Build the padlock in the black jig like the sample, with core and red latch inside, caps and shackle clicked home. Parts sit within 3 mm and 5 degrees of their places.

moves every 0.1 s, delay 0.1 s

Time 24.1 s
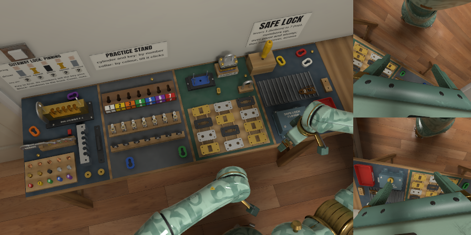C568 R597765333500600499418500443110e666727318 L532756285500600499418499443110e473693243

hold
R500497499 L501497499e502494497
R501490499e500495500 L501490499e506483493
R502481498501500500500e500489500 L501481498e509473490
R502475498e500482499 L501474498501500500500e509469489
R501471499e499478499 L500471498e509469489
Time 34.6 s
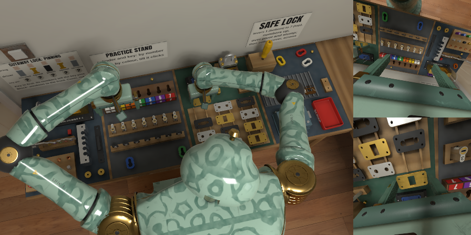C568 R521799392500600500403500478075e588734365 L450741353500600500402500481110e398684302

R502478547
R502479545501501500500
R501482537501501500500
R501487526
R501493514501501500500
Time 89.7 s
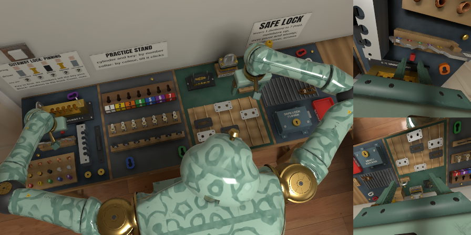C568 R557754375500600500402500480084e625707349 L378806359496598519402500482029e381723281

L500512500506501501500
L500513499505501501500
L500510499e500500501
L501505500
L501501500
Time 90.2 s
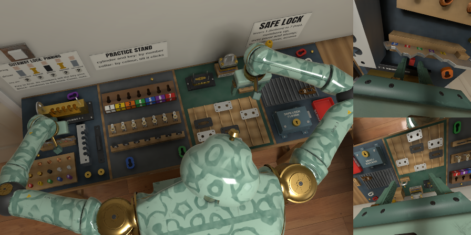C568 R557754375500600500402500480084e625707349 L378812359495597525401500484029e381724281

hold
hold
L500500500500500500471
hold
hold
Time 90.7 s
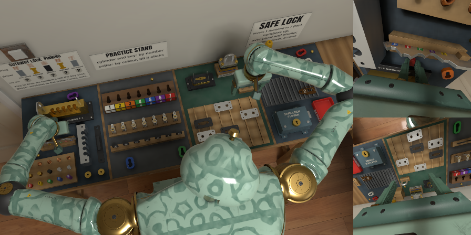C568 R557754375500600500402500480084e625707349 L379812359495597525401500484012e381724281

hold
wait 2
L500484499
L500469499
L502459500
L505457502
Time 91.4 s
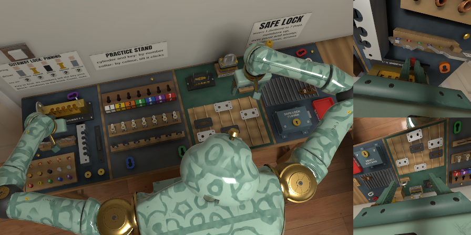C568 R557754375500600500402500480084e625707349 L379801359495597526401500484012e380722277

L509465504500504500500
L514477507500509499500
L518487509500513499500
L521492511500516500500
L524495513500518501500
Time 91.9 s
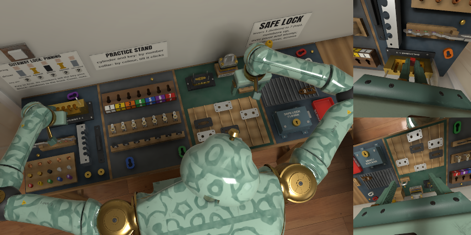C568 R557754375500600500402500480084e625707349 L387790363500597526400500502012e380719278

L526497513500518500500
L527498513500518500500e504496518
L527498513500518500500
L526497513500518500500
L526498513500518500500
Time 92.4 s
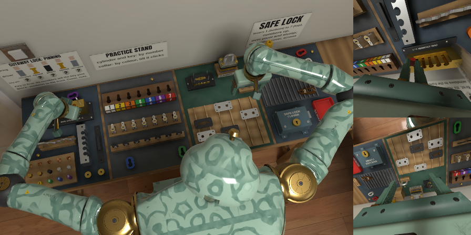C568 R557754375500600500402500480084e625707349 L401789370509597524406500535012e382718287

L526498513501518500500
L526498512500518500500
L526498512500518500500
L527497513500518500500
L527498513500518500500
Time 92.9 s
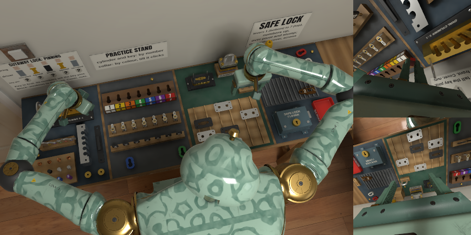C568 R557754375500600500402500480084e625707349 L415788377516597520423500564012e386719298

L526498513500518500500
L526498512501518500500
L526498512501518500500
L526497513500518500500e514499522
L526498512500518500500e516498524
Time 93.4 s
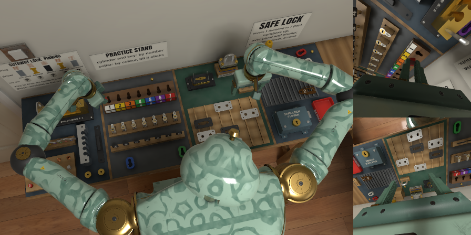C568 R557754375500600500402500480084e625707349 L429787384522597513449500586012e393720309

L526498512500518500500
L525497512500517500500
L523498511500516500500
L521498510501514500500
L513499506501509500500
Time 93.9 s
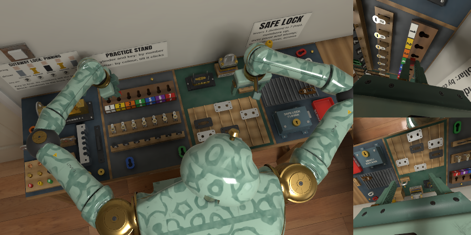C568 R557754375500600500402500480084e625707349 L442786390525597506478500597012e402721320

L504499501
hold
hold
hold
hold
B500498500
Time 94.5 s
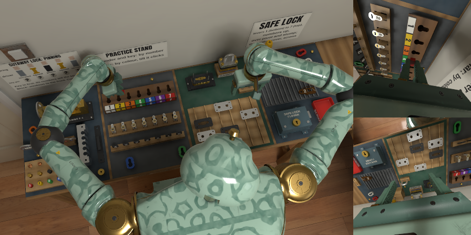C568 R557754375500600500402500480084e625707349 L443786391525597505480500598012e403721321

B500492500
B500483500
B500474500
B501466500
B501459501
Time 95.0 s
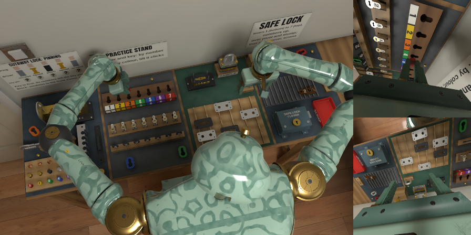C568 R567754377500600500402500480084e635707351 L453786393525597505480500598012e413721323

B501453501
B501447500
B501443500
B500441501
B501440501
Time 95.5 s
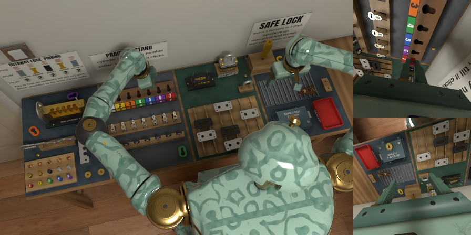C568 R595754383500600500402500480084e663707357 L481786399525597505480500598012e440721329

B501440500
B501442500
B501445500
B501449500
B500455501
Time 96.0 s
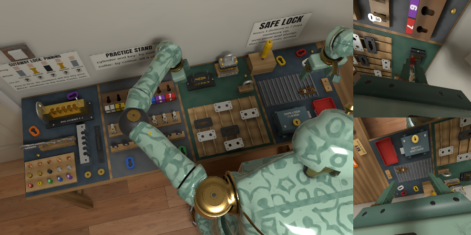C568 R625754390500600500402500479084e692707364 L510786405525597505480500598012e470721335

B500462501
B500470500
B501478500
B500487500
hold
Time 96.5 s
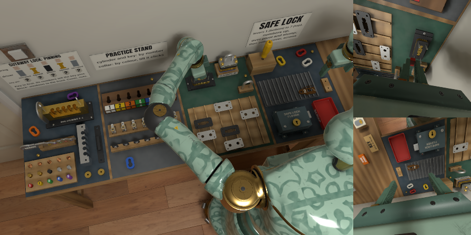C568 R639754393500600500402500479084e707707367 L524786408525597505480500598012e484721338

hold
hold
hold
hold
hold
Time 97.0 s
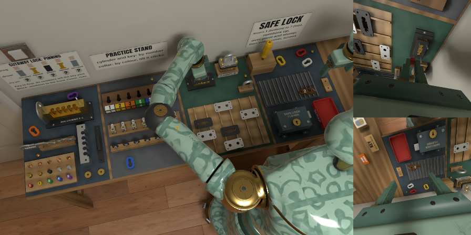C568 R639754393500600500402500479084e707707367 L524786408525597505480500598012e484721338

hold
hold
hold
L500508505
L499518511
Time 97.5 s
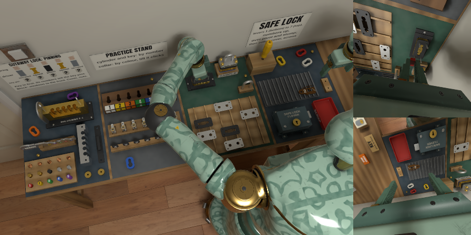C568 R639754393500600500402500479084e707707367 L524786408525597505480500598012e484721338

L499525514
L498527514
L499525509
L499519504
L499510501
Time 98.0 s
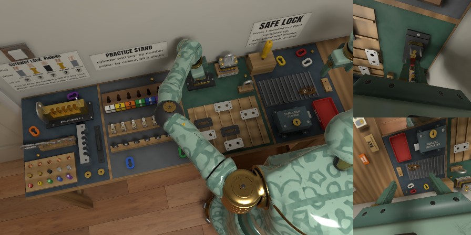C568 R639754393500600500402500479084e707707367 L524800415525597505480500598012e491730343

L500503500
hold
hold
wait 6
L500501500
L500503500
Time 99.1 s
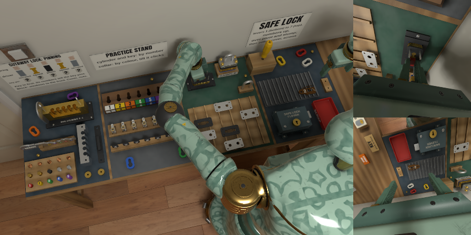C568 R639754393500600500402500479084e707707367 L524801415525597505480500598012e492730344

L500505499
L500505499
hold
hold
L500500500499500500510
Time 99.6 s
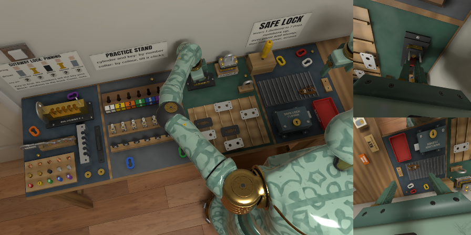C568 R639754393500600500402500479084e707707367 L523803415525597505480500598012e492731344

L500500500499500500505
hold
hold
hold
hold
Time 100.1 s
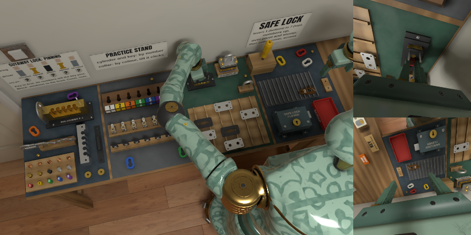C568 R639754393500600500402500479084e707707367 L523803415525597505480501598017e493732344

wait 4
L500498499
hold
L500499499
hold
hold
L500486499
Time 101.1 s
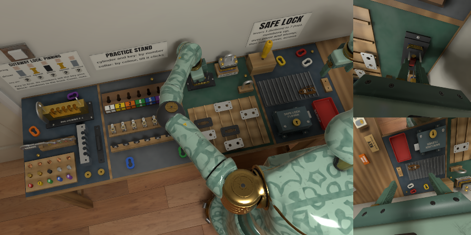C568 R639754393500600500402500479084e707707367 L523803415525597505480501598017e492731344

L500473499
L500471497500499500500
L501478493500496500500e491483495
L501488488498490501500
L500497483497484502500
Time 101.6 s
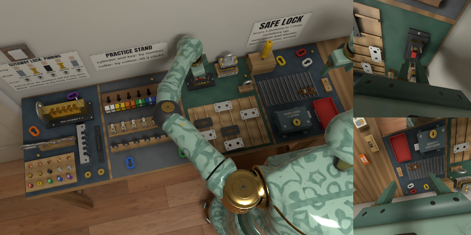C568 R639754393500600500402500479084e707707367 L524792413525597506475500597017e488723341

L501502481497482502500
L501502480497481501500
L501503479497481501500
L500503479497481502540
L501503479497482502540
